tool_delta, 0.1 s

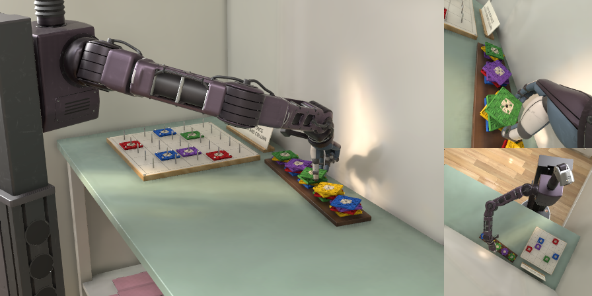R 241 666 1648, 0 100 0, 41 0 91, 55, tips 13 6 105, 20 73 106, 5 73 105, -8 34 51, -18 33 46. Base. Camera 717, 0 34 94, 100 1 0

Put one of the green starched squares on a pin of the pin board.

R506501487500500499485t500506500i500497500m500496500r500501499l500501499 B500500500
